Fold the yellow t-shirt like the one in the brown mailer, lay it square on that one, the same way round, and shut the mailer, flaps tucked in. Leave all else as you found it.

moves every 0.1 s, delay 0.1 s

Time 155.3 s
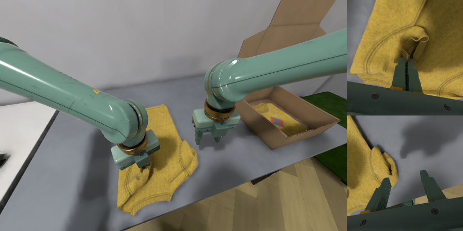C545 R528582303500600500599500513055e593503286 L477597289500600500584500554002e415505291 E500545

L510502499
L509504499
L508506500
L507508500
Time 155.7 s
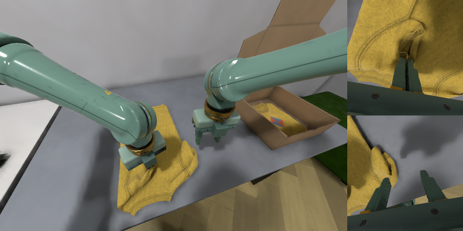C545 R528582303500600500599500513055e593503286 L481598289500600500584500554002e419506293 E500545

L507508499
hold
hold
hold
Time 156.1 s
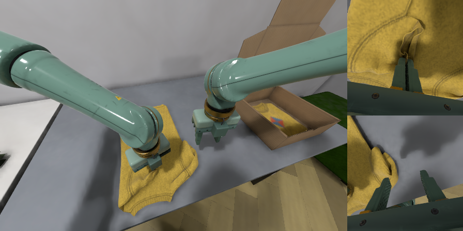C545 R528582303500600500599500513055e593503286 L483601289500600500584500554002e422507294 E500545

hold
hold
L501500500
hold
L500499500
